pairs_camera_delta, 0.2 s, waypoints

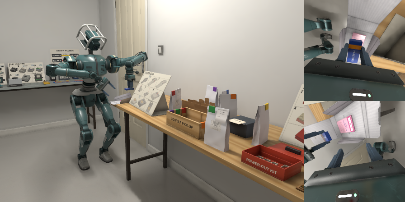R -348 -82 1907, 61 61 50, -62 76 -18, 70. L -188 -111 1952, 0 97 23, 54 19 -82, 35. Base. Camera 435, 0 -97 -22

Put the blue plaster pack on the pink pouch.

R: position x=-2 y=+2 z=+0 rotation rx=+0.3 ry=-2.0 rz=-1.4 | L: position x=+4 y=+20 z=-10 rotation rx=-0.3 ry=+0.0 rz=-0.1 grip=-3 | base forward=+0 left=+0 turn_left=+0.0
